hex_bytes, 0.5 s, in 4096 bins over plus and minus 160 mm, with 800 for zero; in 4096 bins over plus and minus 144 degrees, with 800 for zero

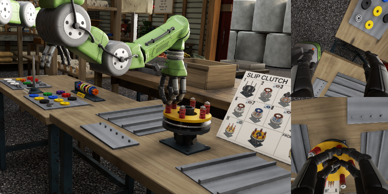R 107 262 1123, -1 100 0, -55 -1 84, 7, tips 20 -11 145, 18 12 146, -18 5 145, -18 -4 145. L -429 214 1585, 0 100 1, 46 -1 89, 126, tips 19 74 147, 18 -74 147, -18 -74 146, -18 74 147. Base. Camera 1250, 1 22 98, 100 -6 0

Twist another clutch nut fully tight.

82880780F7FD802802FFF800800800800800800800800800800800800800800800800800800000800800800800800800800800800800800800800800800
